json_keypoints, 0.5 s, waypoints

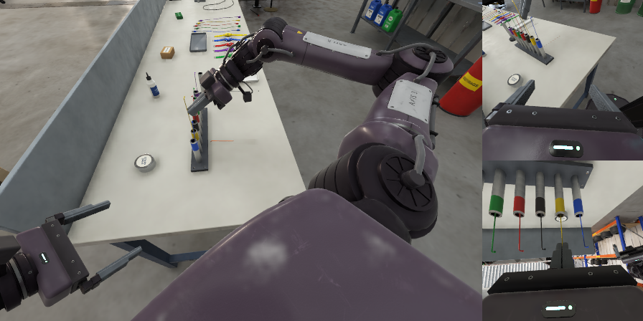R 519 -263 199, 37 72 -59, -89 46 0, 1. L 358 44 168, 12 -82 -56, -97 1 -23, 110. Camera 106 -53 549, 42 -42 -80, -71 -71 0
{"right": {"points": [474.7, -349.1, 270.3, 528.5, -268.0, 199.3, 510.3, -258.5, 199.3]}, "left": {"points": [344.1, 142.7, 234.8, 295.1, 44.9, 153.2, 421.7, 43.4, 182.5]}}

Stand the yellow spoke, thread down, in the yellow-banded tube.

{"right": {"points": [474.3, -349.2, 224.7, 528.1, -268.1, 153.8, 510.4, -258.8, 153.8]}, "left": {"points": [343.9, 142.5, 234.6, 294.9, 44.7, 153.0, 421.6, 43.2, 182.4]}}
